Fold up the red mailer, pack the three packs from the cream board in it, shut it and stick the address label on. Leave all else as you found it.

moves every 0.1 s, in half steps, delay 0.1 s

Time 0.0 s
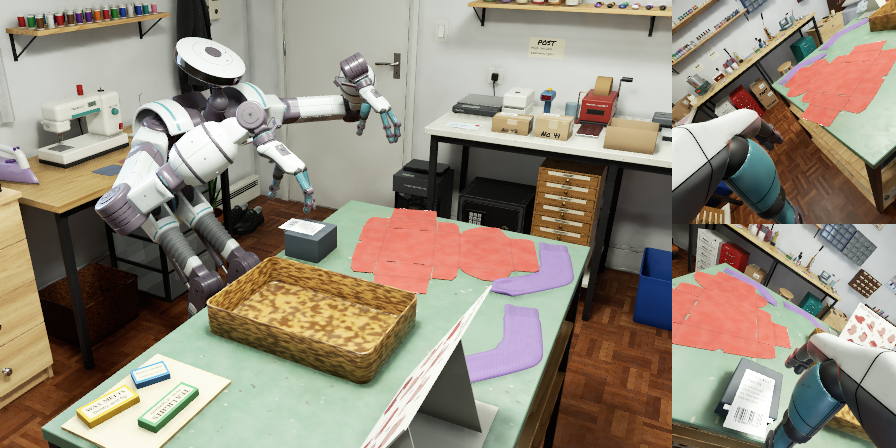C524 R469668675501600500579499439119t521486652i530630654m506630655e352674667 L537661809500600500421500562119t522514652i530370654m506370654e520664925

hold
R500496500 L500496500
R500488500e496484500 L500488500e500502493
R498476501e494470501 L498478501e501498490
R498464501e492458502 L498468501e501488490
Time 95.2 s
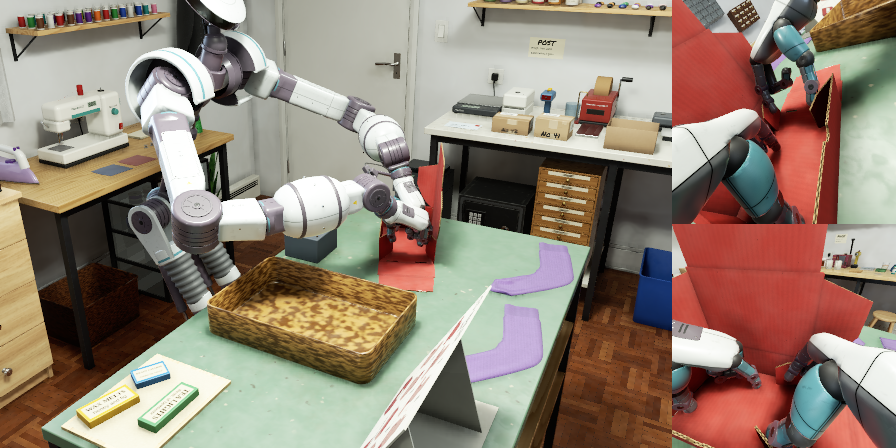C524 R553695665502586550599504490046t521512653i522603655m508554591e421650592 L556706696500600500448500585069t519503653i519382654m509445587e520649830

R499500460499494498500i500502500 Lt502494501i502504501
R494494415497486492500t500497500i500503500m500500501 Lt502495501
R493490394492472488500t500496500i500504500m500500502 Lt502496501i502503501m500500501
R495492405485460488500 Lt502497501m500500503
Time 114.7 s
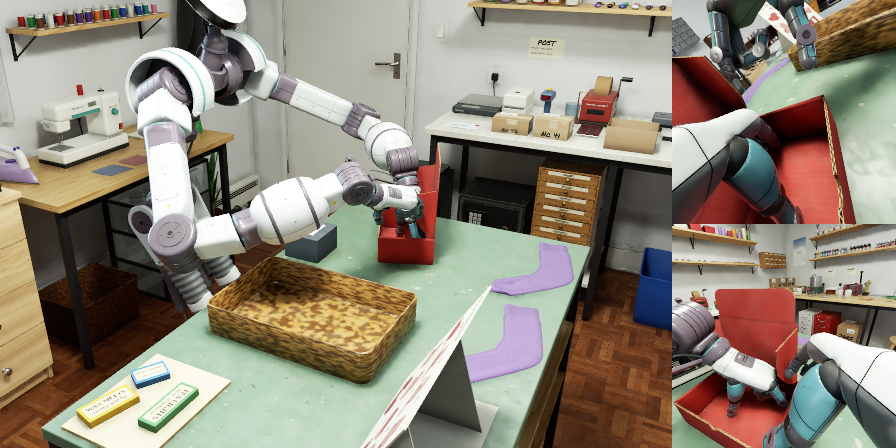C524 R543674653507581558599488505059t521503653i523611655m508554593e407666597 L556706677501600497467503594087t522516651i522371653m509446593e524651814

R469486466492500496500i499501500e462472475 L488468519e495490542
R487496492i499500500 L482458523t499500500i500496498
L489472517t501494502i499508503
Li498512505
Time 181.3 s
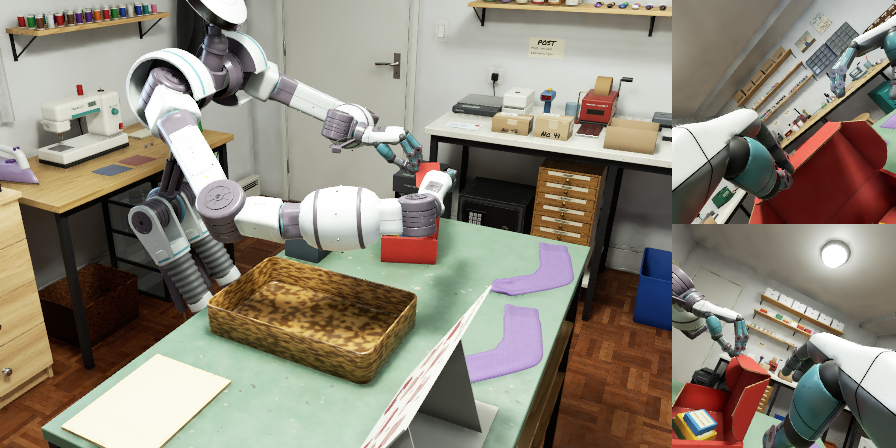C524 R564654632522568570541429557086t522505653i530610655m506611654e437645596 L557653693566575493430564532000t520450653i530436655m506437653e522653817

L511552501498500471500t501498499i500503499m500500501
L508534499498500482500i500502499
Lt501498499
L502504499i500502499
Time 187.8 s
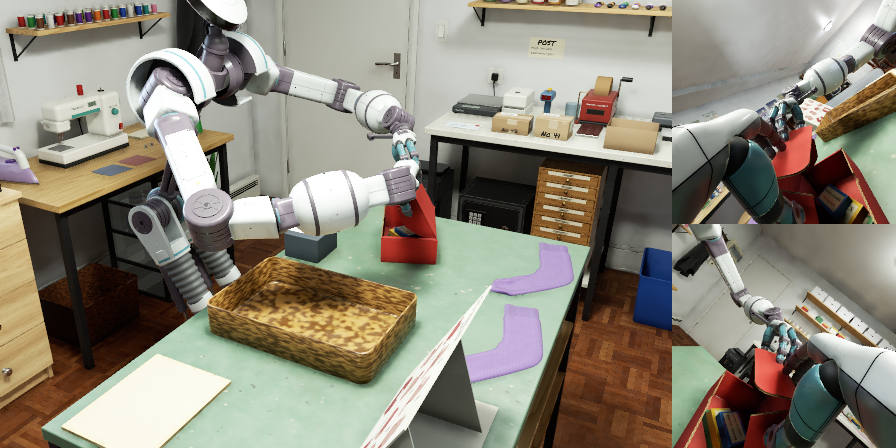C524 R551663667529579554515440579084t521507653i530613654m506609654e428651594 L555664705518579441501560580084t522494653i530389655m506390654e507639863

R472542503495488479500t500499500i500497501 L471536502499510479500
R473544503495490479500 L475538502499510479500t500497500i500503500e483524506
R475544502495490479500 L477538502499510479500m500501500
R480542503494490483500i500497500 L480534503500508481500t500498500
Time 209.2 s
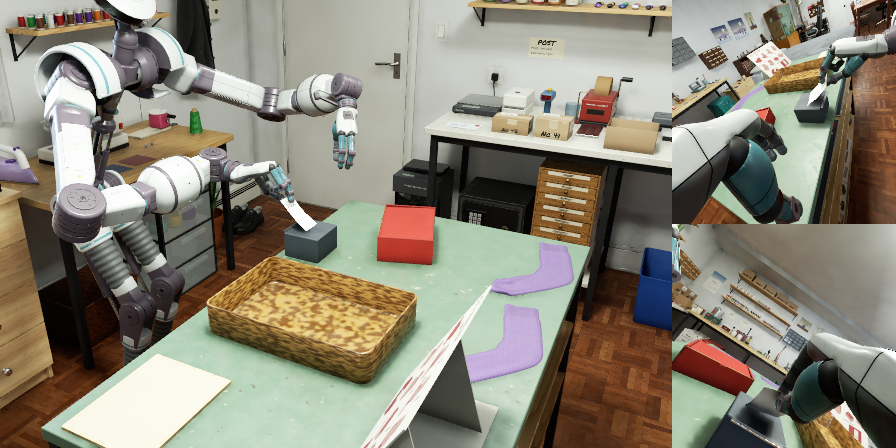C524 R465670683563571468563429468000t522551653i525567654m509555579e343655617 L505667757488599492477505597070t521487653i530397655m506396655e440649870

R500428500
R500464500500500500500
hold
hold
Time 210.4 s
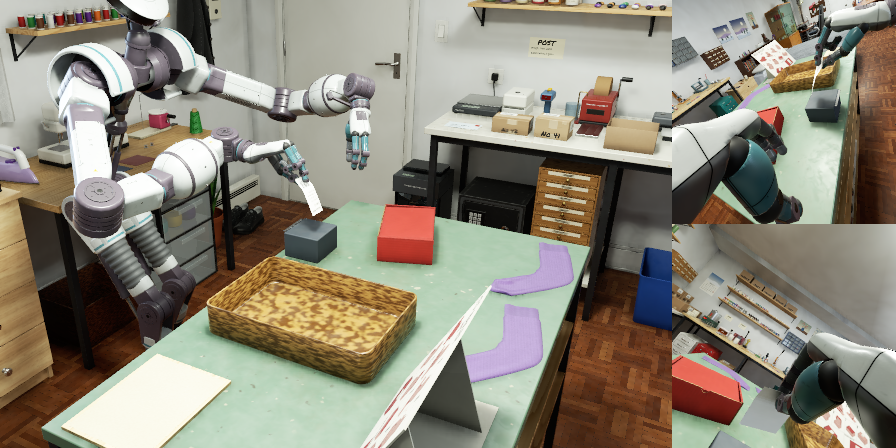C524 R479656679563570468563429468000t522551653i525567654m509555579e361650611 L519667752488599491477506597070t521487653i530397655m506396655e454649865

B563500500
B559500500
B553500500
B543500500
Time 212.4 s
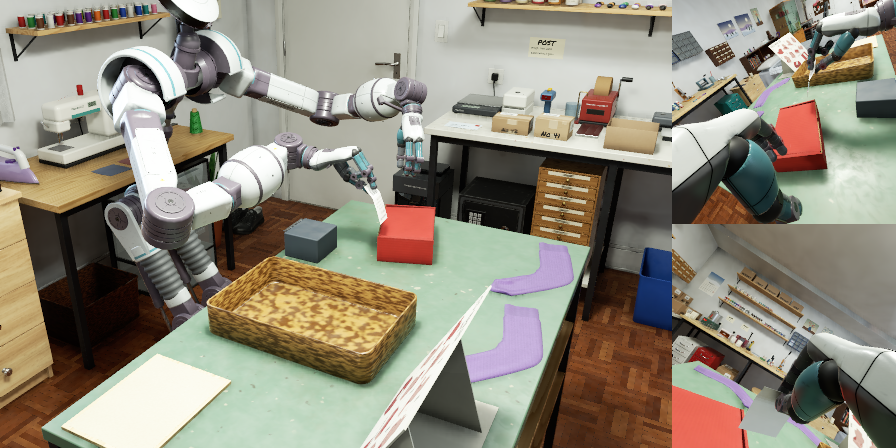C524 R527656669565571473563430467000t522551653i525567654m509555579e404651601 L557667739488599492477505597066t521485653i530399655m506399655e492649852

R615510545517486494500e565516541 Lt500489500i500511500m500511500
R607512539515486495500e557514542 Lt500490500i500511500m500511500
R568510525509490497500e535510526 Lt500491500i500506500m500506500
R525502510e512504509 Lt500497500i500504500m500504500
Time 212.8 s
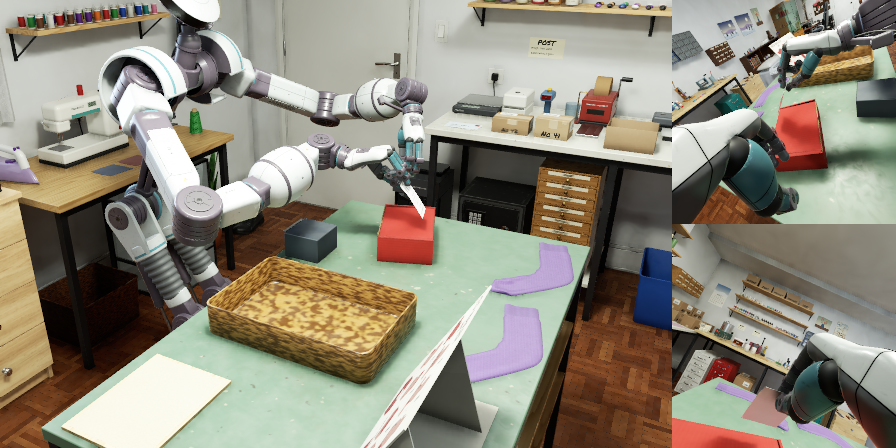C524 R551658679569572487565432465000t522551653i525567654m509555579e418654610 L557667740488599492477505597040t522473653i530412655m506413655e492649852

R501502502501498497500e498502501 Lt500501500i500501500m500501500
Lt500497499i500505499m500503499
Lt500499500i500501500m500501500
R501506502 Lt500497500i500502500m500501500
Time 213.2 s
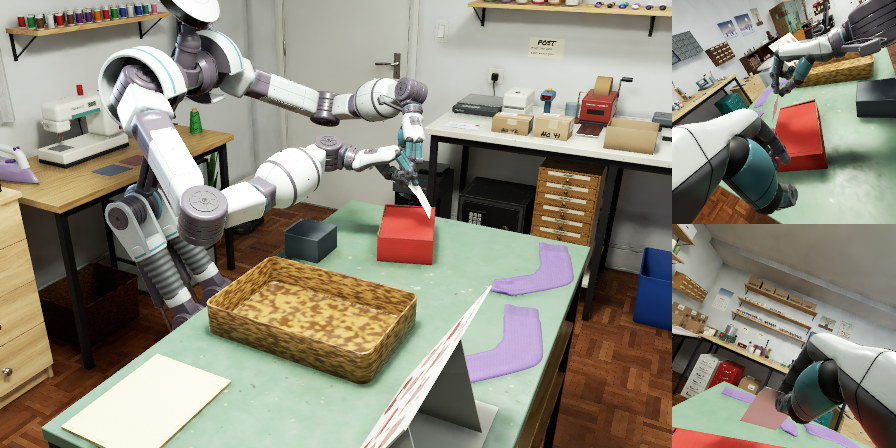C524 R554658681570571490564432466000t522551653i525567654m509555579e419654611 L557667739488599492477505597032t522469653i530417655m506417655e492648852

R499518503 Lt500499500i500499500m500499500
R495532504502500499500 Li500499500
R492540503
R492538501e489516504
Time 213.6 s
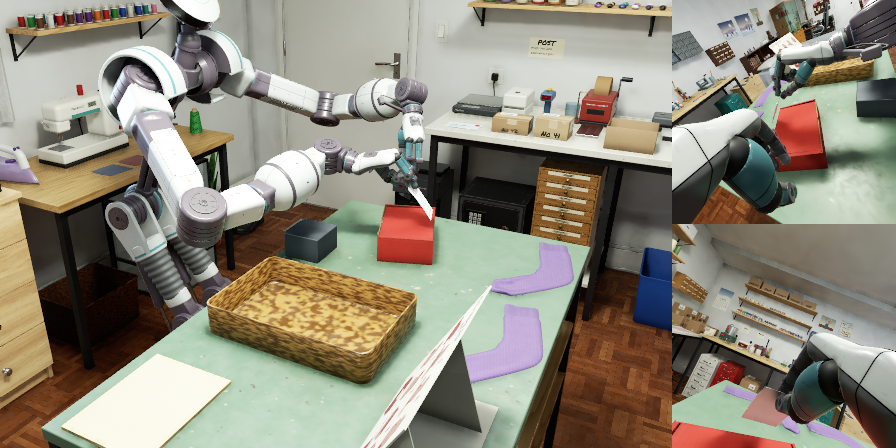C524 R553662681570571490564432465000t522551653i525567654m509555579e418657612 L557667740488599492477505597029t522467653i530417654m506417654e492649852

R490534501e490512501
R488534502e488512502 L501500491500502500500
R484532503e485514501 L509508448502512506500
R482528502e485512501 L516512401502522512500
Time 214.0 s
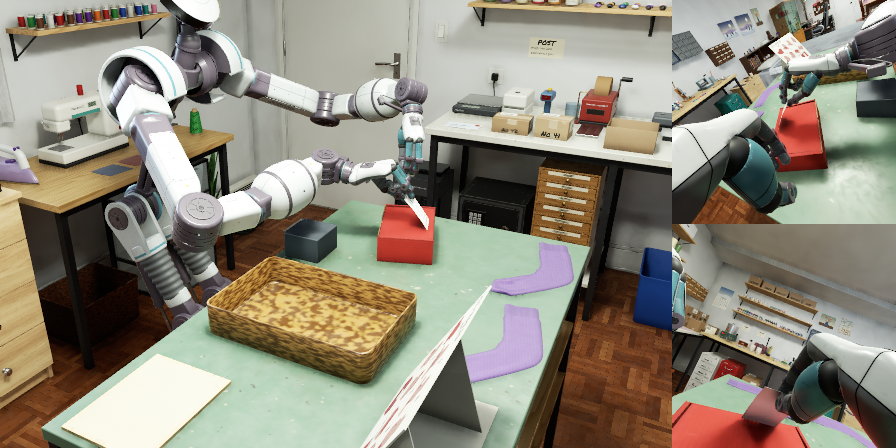C524 R551670682570571490564432465000t522551653i525567654m509555579e416660612 L557667739488599492477505597030t522467653i530417655m506417654e492649852

R479532501e483514500 L520518370503528514500
R480530498e483514500 L523518365505528513500
R480530503500500500500e484512502 L520518368505528513500
R479530505e484512502 L516518376504528511500
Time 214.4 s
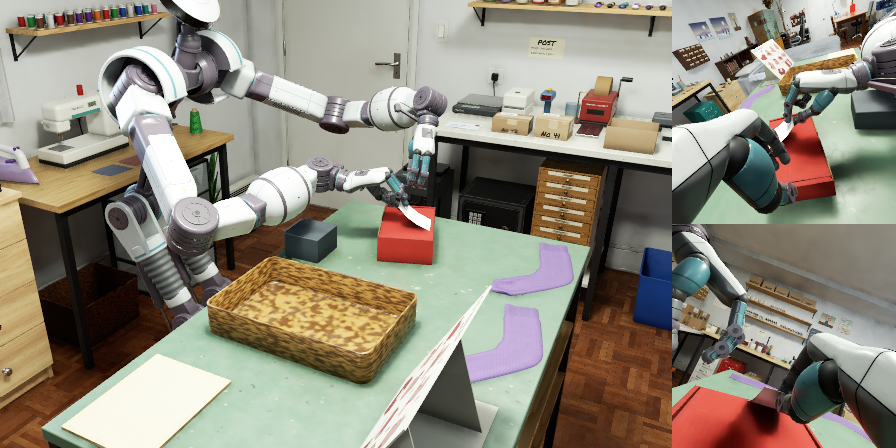C524 R547675682570571490564432465000t522551653i525567654m509555579e412663612 L561670716477597497494502600030t522467653i530417655m506417654e503648825

R480530505e485512501 L510526389503522509500
R485530501e485512501 L502538404502516506500
R492520501 L495550430501508502500
L488552453
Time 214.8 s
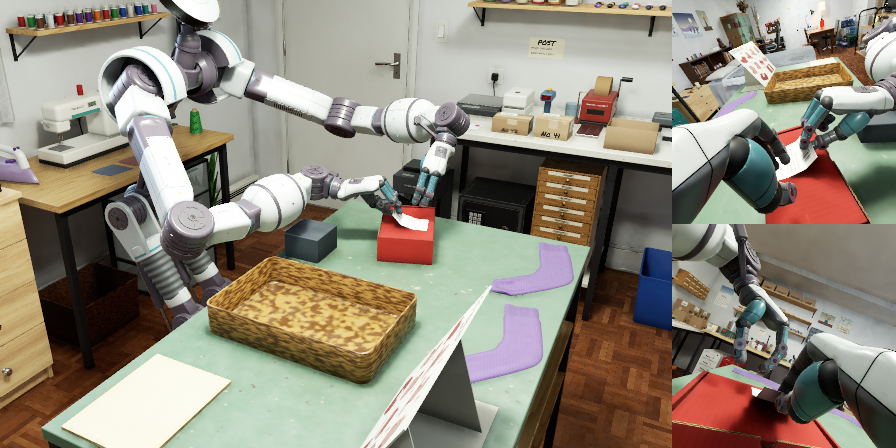C524 R543682683570571490564432465000t522551653i525567654m509555579e409665612 L563676693469595503511500599030t522467653i530417655m506417654e507642793

L489554481
L494544494
L497524499
hold
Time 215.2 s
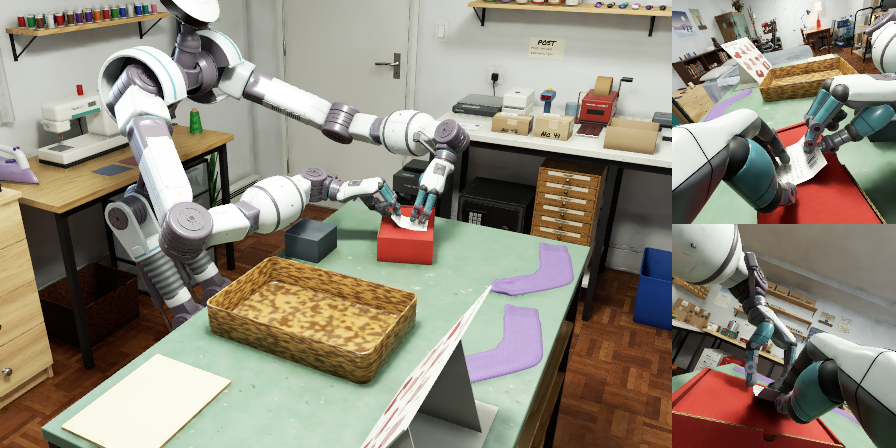C524 R543683683570571490564431465000t521551653i525567654m509555579e408666612 L561685687469595503512500599029t522467653i530417655m506418653e506645787

Lm500498502
Lm500497503
R502500499t501504499i500495499m500501499 Lm500496504
Rt500502500i500498500m500501500
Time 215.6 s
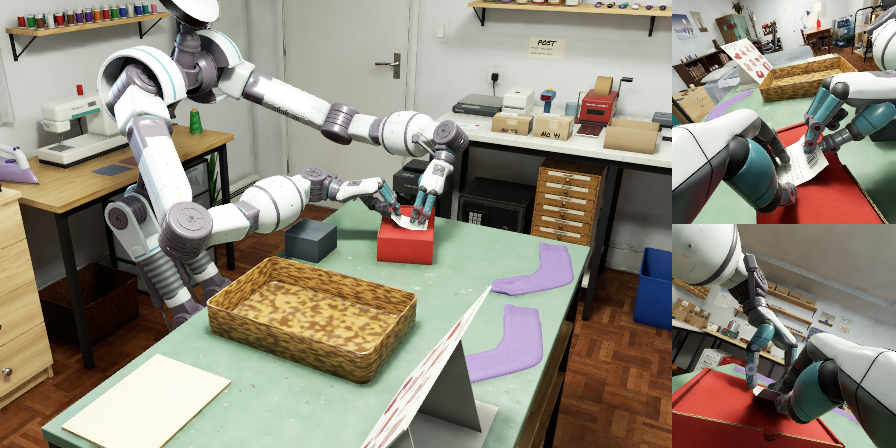C524 R543683683570571490564432465000t522550653i525567654m509555579e408666613 L561685686470595503512501599028t522467653i530417655m506419652e505646788

Rt500499500i500501500m500499500 Lm499495504
Rm500499501 Lm499494504
R502500499t500499500
Rt500499500i500501500 Lm499493504
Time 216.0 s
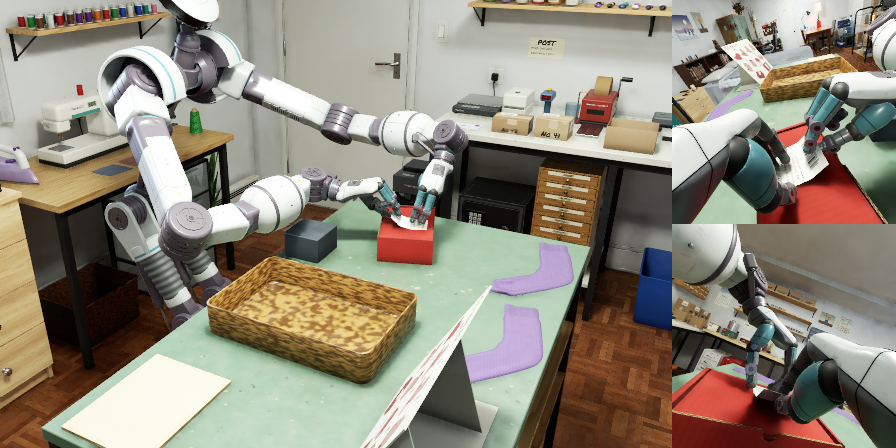C524 R543683683570571490564432465000t521549653i525568654m509555579e408666613 L561685686470596502512501599028t522467653i530417655m506419653e505646788

Rt501497500i500503500 Lm499493504
Rt501490500i499508500m500500502 Lm499492504
Rt501488500m500497505 Lm499492505
Rt501489500i499506501m500499508 Lm499491505
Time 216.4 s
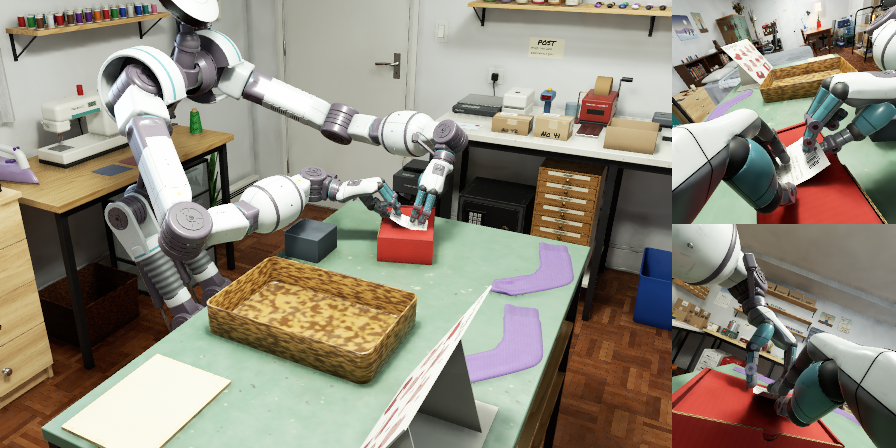C524 R543683683570571490564432465000t521546653i525571654m509555580e408666612 L561685686470596502512501599028t522467653i530417655m506419653e505646788

Rt501492500m500500505
Rm500500503
Rm500500503 Lm499490504
Lm499489504
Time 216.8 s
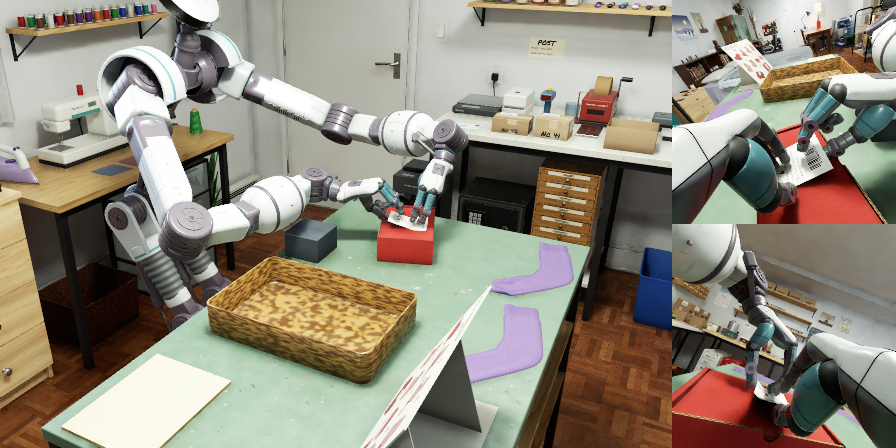C524 R543683683570570490564431465009t522536653i524577655m509553587e408666613 L561685686470595502512501599028t522467653i530417655m506419654e505646788

R498500501t500499501m500500503
R496500501t500500501m500501503
Rt500501501 Lm499489504
Rt500503500m500501502 Lm499489504
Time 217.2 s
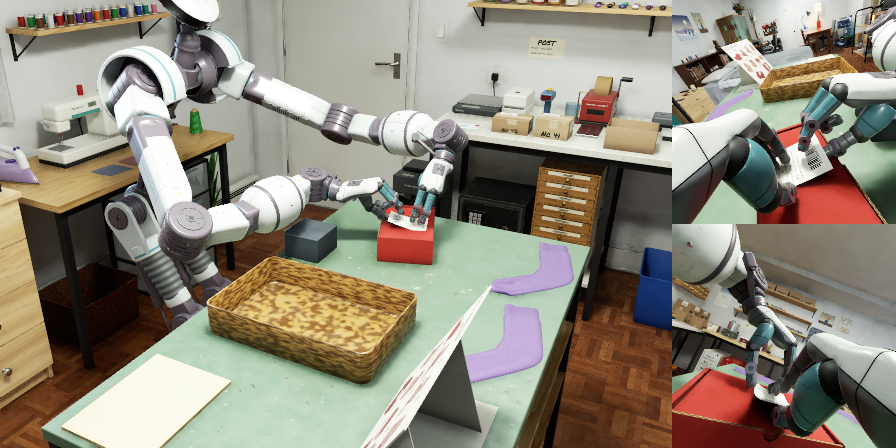C524 R543683683570570490564431465010t521534653i524577655m509553591e408666613 L561685687470595502512501599029t522467653i530417655m506418654e505646788

Rt500504500 Lm499489504
hold
Lm499488504
hold
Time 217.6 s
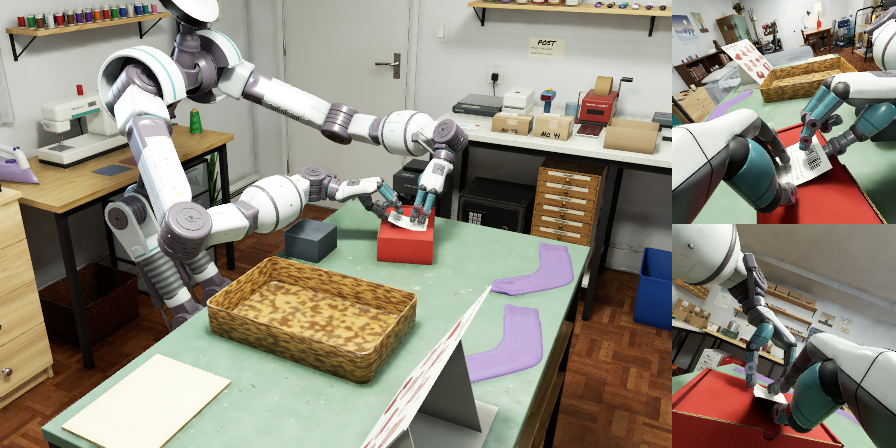C524 R542683683570571490564431465007t522538654i524577655m509554593e408666612 L561685687470596502512501599029t522467653i530417655m506418654e505646788

hold
R505502496
R505504496
Lm499488504
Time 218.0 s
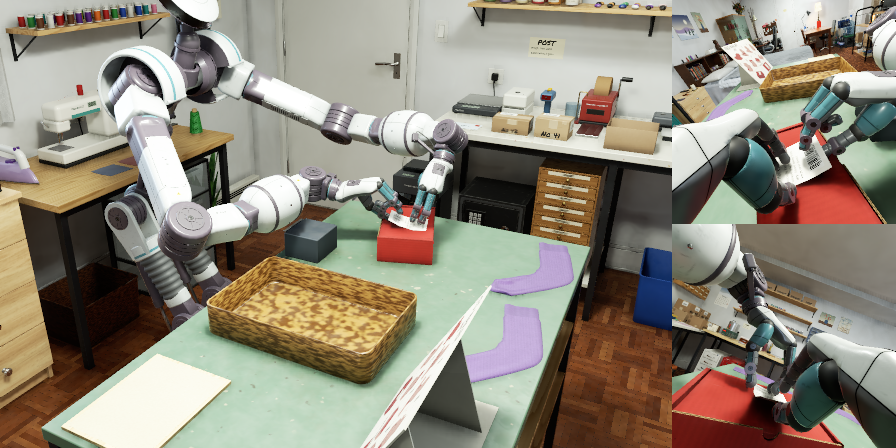C524 R542682683570571490564431465006t522539654i524577655m509554593e408666612 L561685687470595502512501599029t522467653i530417655m506417654e505646788

hold
hold
L504502499500500500500m499487505
hold
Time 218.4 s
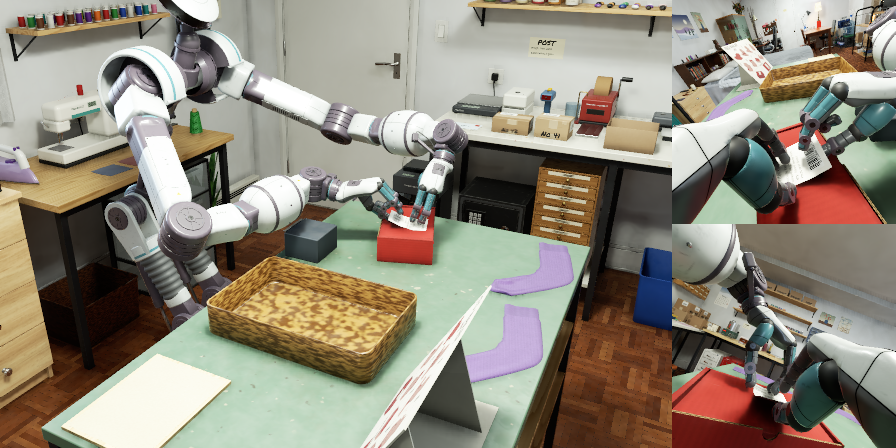C524 R543683683570571490564431465006t522539654i524577655m509554593e408666612 L561685687470595502512501599029t522467653i530417655m506417654e505646788

L501506497
Lm499494502
Lm499495501
L502502499500500500500m499496501
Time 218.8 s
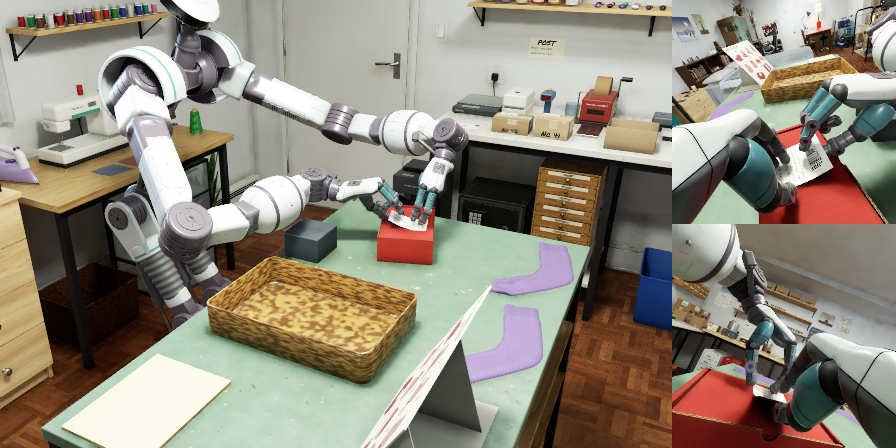C524 R543683683570571490564431465006t522539654i524577655m509554593e408666612 L562684687471596502512502599032t522467653i530417655m506412657e506646788

Lm499497501
Lm500499500
L500502500m500501499
L500500500500500500500m500502499
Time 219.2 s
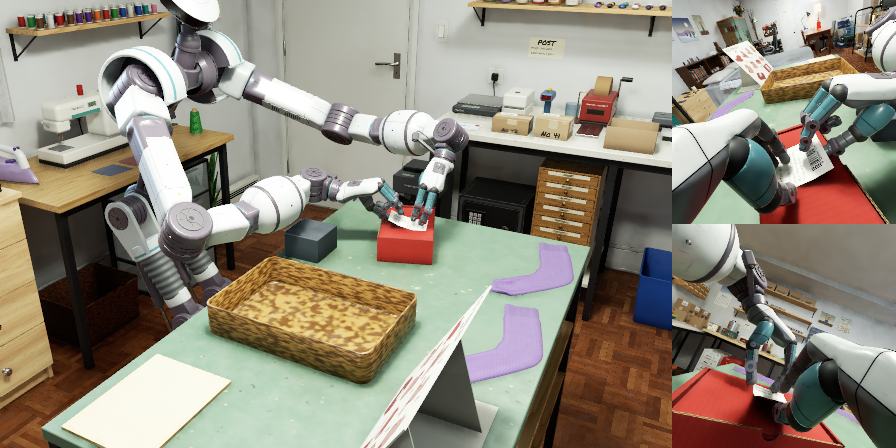C524 R543683683570571490564432465006t522539654i524577655m509554593e408666612 L562684686471596501512502599033t522467653i530417655m505410657e506646789

Lm500504499
Lm501505498
hold
Lt500502500i500499500
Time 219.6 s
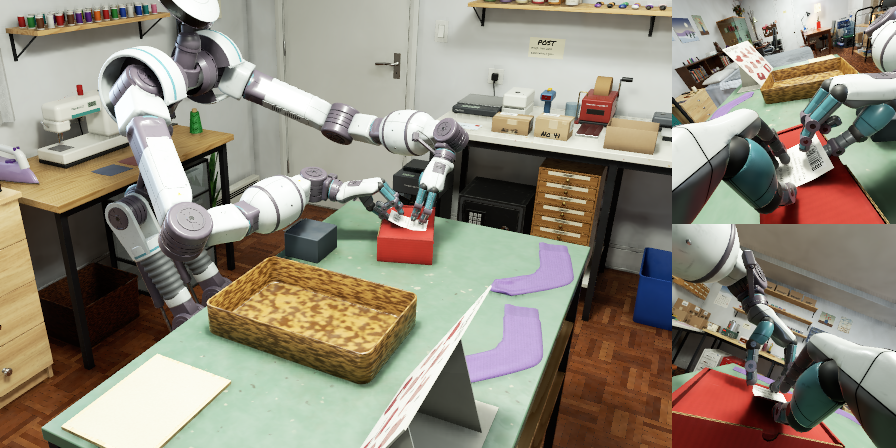C524 R543683683570571490564432465006t522539654i524577655m509554593e408666612 L562684686471596501512502599031t522467653i530417655m505414655e505646789

R488502502 Li500498500m500499500
R472502504 Lm500499500
R461500503498498501500 Lt500501500
R461496497497494503500
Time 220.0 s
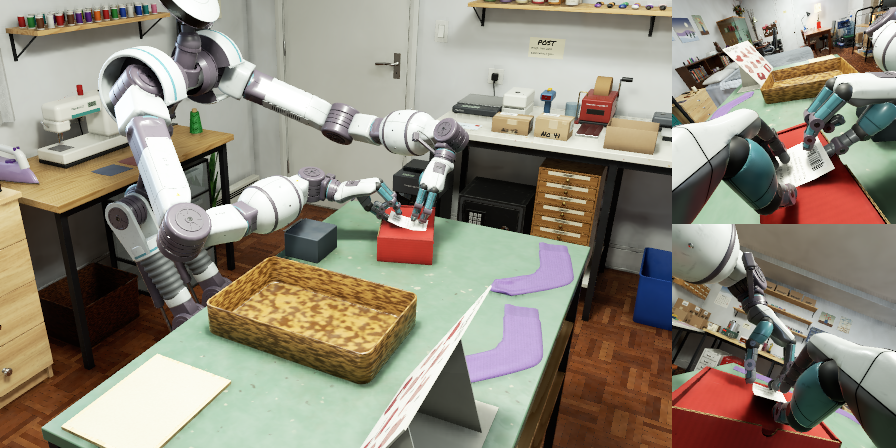C524 R540683683570571490564432465006t522539654i524577655m509554593e406666612 L562684686471596501512502599033t522468653i530415655m506415654e505646789

R466490480494486506500e463460456
R474484462491476510500e455430437
R480478443488466515500e446404424 L496496499507500491500
R484472431486460520500e441386421 L489490498515500476500
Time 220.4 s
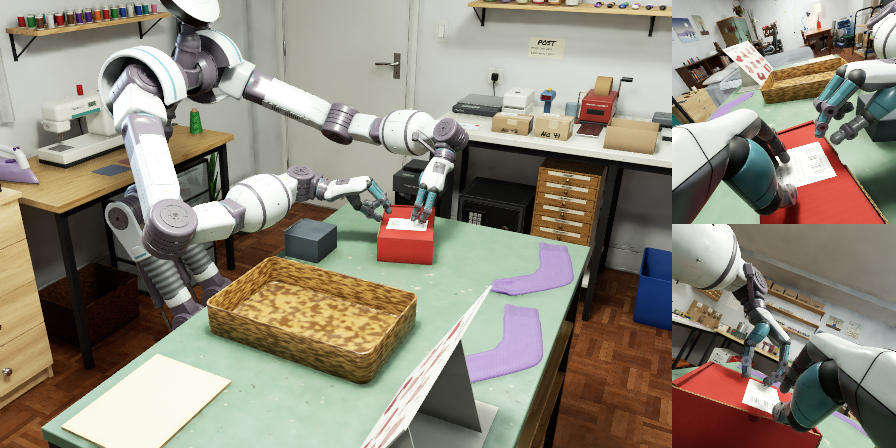C524 R533681680568573493569432475006t522539654i524577655m509554593e399659604 L562684687471596501512502599034t522469653i530415655m506415654e505645789

R488464417488464521500e443378429 L468490500517500462500
R490456406491472524500 L449496505514502455500
R495452396497486527500 L452516508509504465500
R500448386498498526500 L478528503503502484500
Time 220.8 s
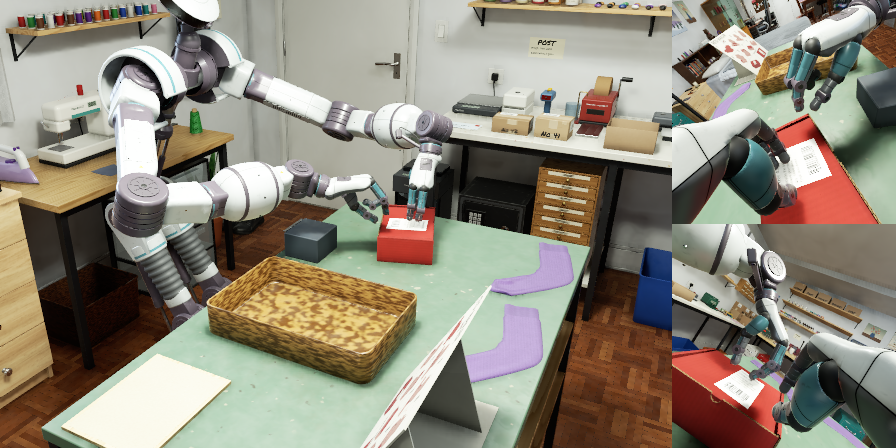C524 R530675664558581501581442499006t522539654i524577655m509554593e388636590 L557683687494599512511488599034t522469653i530415655m506415654e506646797

R506448377501506527500e476402473 L498528501
R507448375502508529500
R506460409501506521500 L503498501
R503482459 L501480502i500498501
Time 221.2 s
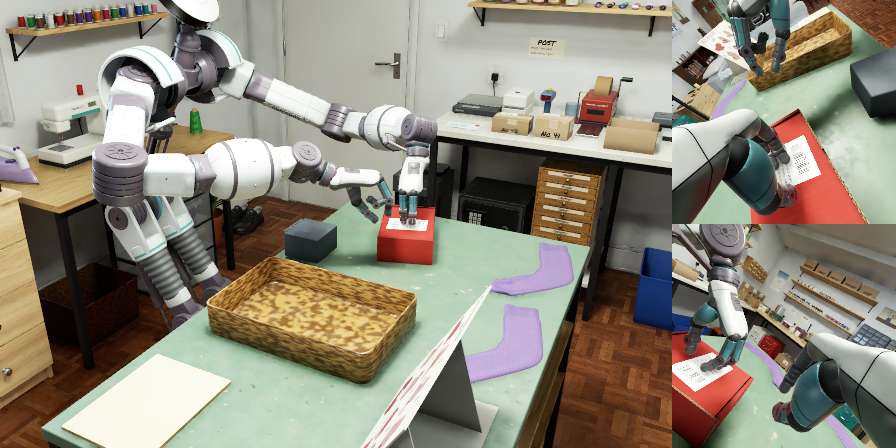C524 R530664639542591499591458498006t522539654i524577655m509554593e383616584 L554686687502599513511487598032t522469653i530417654m506416654e505648801

R501498496 L474476505
L440486510
L439512513
L468526507
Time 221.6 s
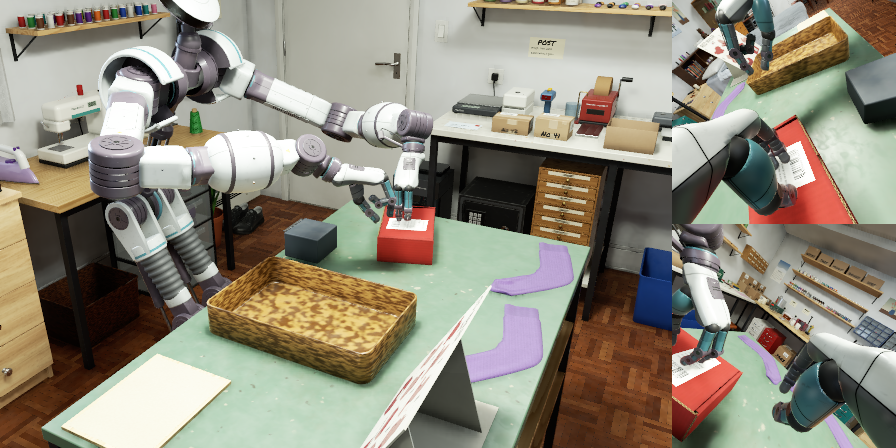C524 R531662634538592499592462497006t522539654i524577655m509554593e382613583 L549683688501599514511486598034t522469653i530415655m506415654e505649804

L494524500
hold
L504490499i500499500
L503468501502500499500
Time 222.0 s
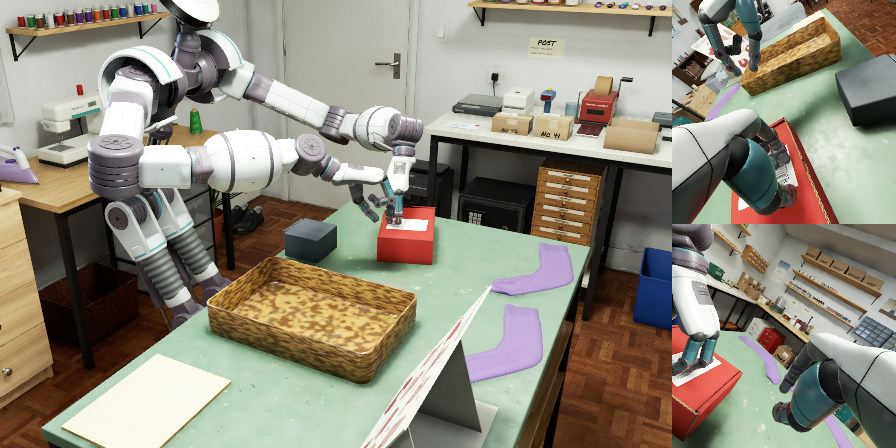C524 R530662634538592499592462497006t522539654i524577655m509554593e382613583 L544686689501599513511487598033t522469653i530416655m506415654e503652806

L503462501e511476500
L500478500
hold
L500502500
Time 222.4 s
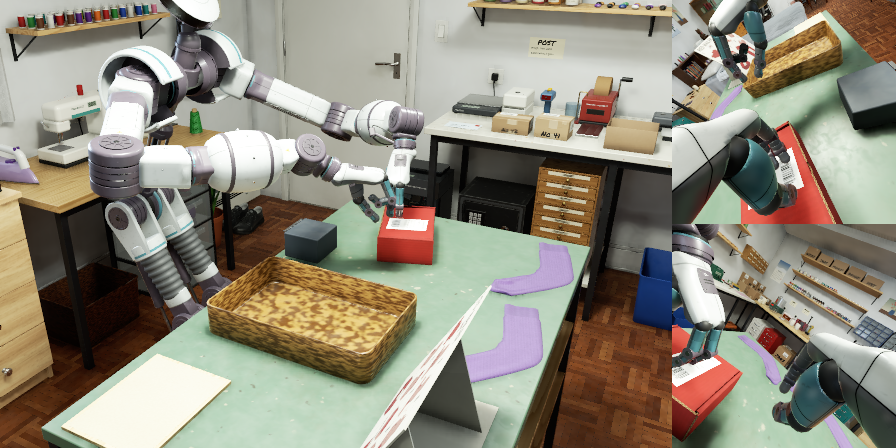C524 R530662634538592499592462497006t522539654i524577655m509554593e382613583 L545681689502599514511486598034t522469653i530415655m506415654e505648806

hold
hold
hold
R498500501
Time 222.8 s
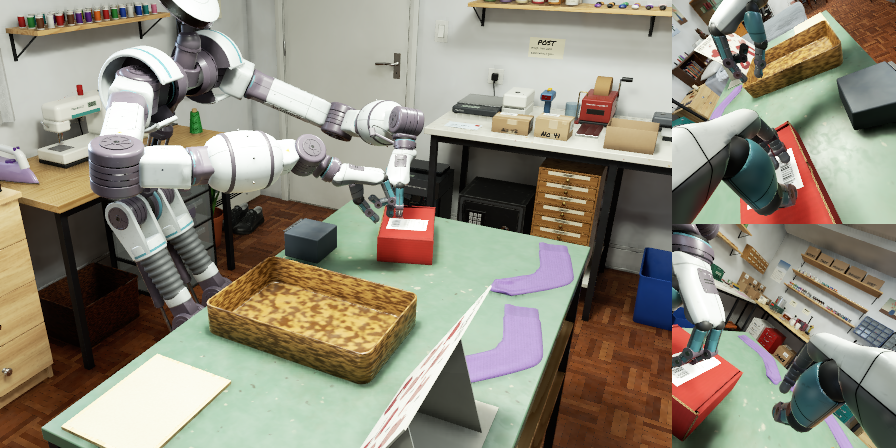C524 R530662634538592499592462497006t522539654i524577655m509554593e382613583 L545681689502599514511486598034t522469653i530415655m506415654e505648806

R498500501
hold
hold
Rt500498500i500502500 L511470545490496501500t500503500i500498500m500497500
Rt500495500i499505500 L525440591481490500500t500506500i500494500m500494500
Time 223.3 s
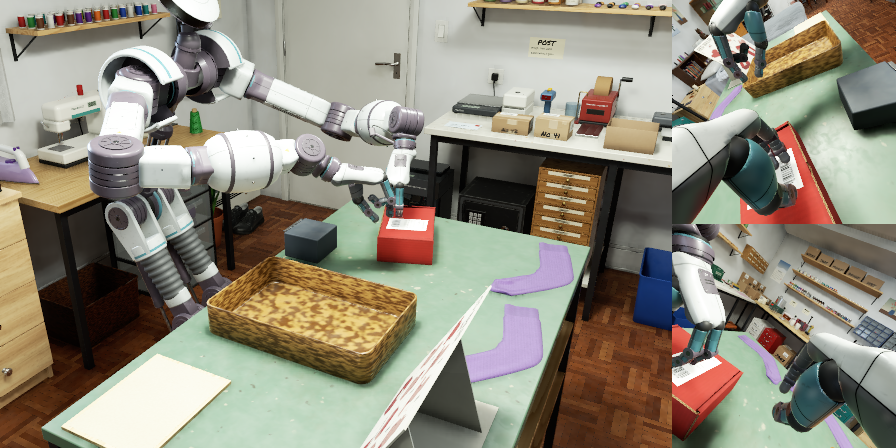C524 R530662634538592499592462497006t522539654i524577655m509554593e382613583 L545681689502599514511486598034t522469653i530415655m506415654e505648806

Rt500492500i499508500 L543436623478478499500t500509500i500491500m500491500
Rt500490500i498510500 L549456627480468498500t500511500i500490500m500490500
Rt500489500i498511500 L555466627481462500500t500510500i500491500m500491500e467500630
Rt500492500 L556468624481460500500i500494500m500494500e461494626
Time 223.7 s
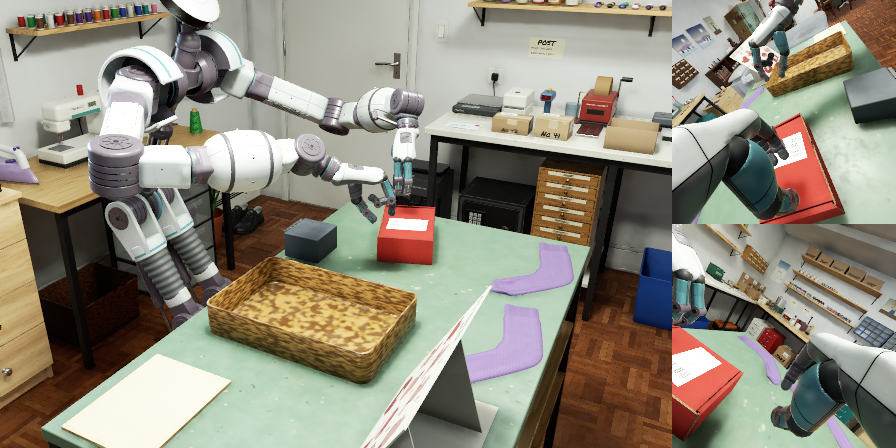C524 R530662635538592499592462497018t521531654i523585655m509554593e382613583 L552670710502600501497499600052t521478653i530405655m506405654e501649829

L556466624483460500500
L551468616485464499500
L531480576491478499500
L512494528496492499500
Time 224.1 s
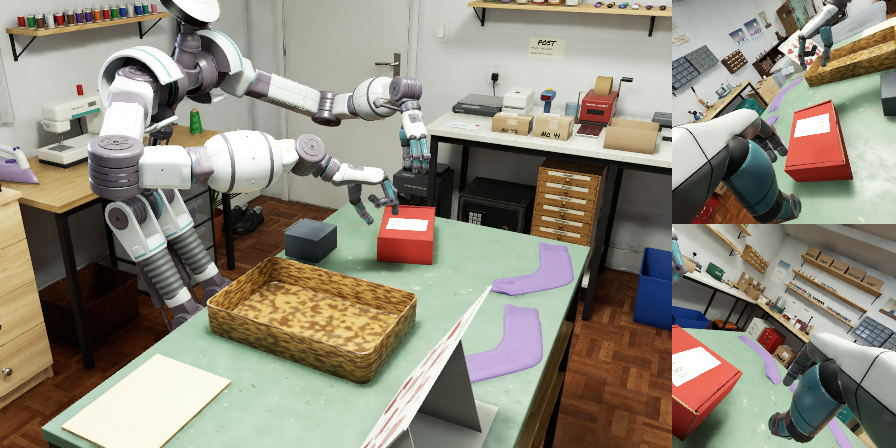C524 R530662634538592499592462497029t521524654i521593655m509554593e382613583 L563663735504599488470512595064t521484653i530400655m506399654e492648852

hold
hold
hold
L499500503
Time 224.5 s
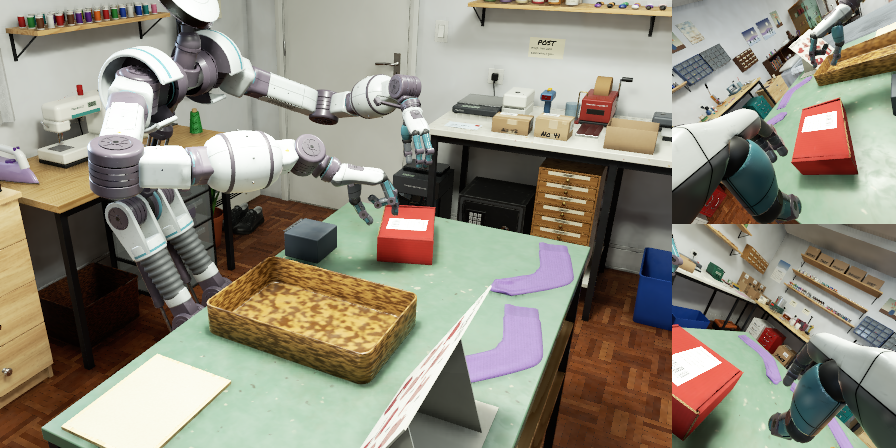C524 R530662634538592499592462497030t521523654i521593655m509554593e382613583 L564662738505599487467514593064t521484653i530400655m506399654e491648855

R497498503
R499498503 L499500503
hold
L500500500
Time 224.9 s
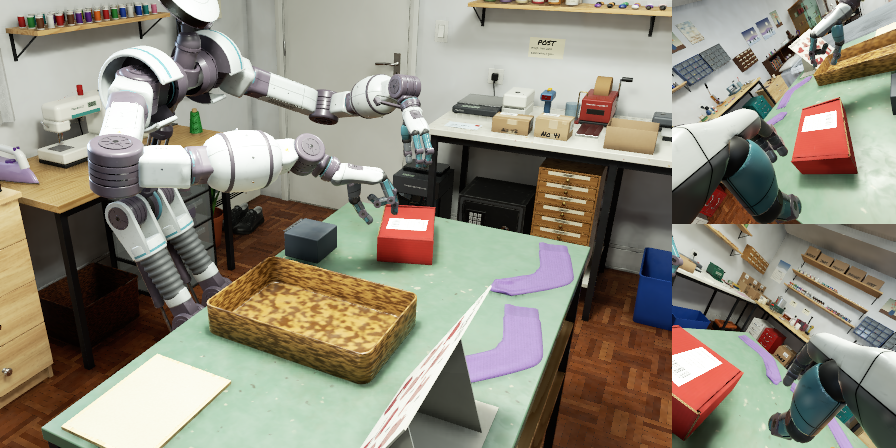C524 R530662635538592499592462497030t521523654i521593655m509554593e382613583 L564662738505599487467514593064t521484653i530400655m506399654e491648856

R500500500
hold
hold
hold
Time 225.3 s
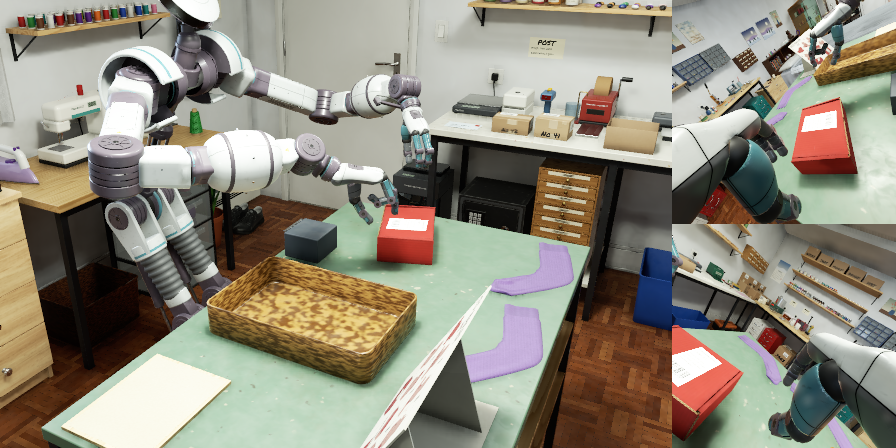C524 R530662635538592499592462497030t521523654i521593655m509554593e382613583 L564662738505599487467514593064t521484653i530400655m506399654e491648856

hold
hold
hold
hold
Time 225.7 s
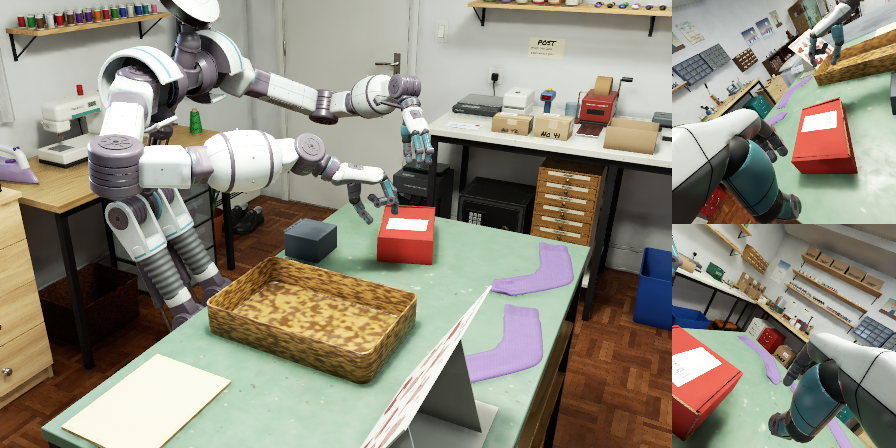C524 R530662635538592499592462497030t521523654i521593655m509554593e382613583 L564662738505599487467514593064t521484653i530400655m506399654e491648856

done
